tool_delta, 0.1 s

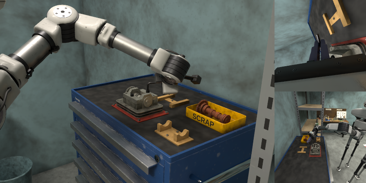R 98 296 970, -5 45 89, 6 89 -45, 5. Base. Camera 1357, 0 32 95, 100 1 0

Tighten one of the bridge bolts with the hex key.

R498509484498515508495 B500500500
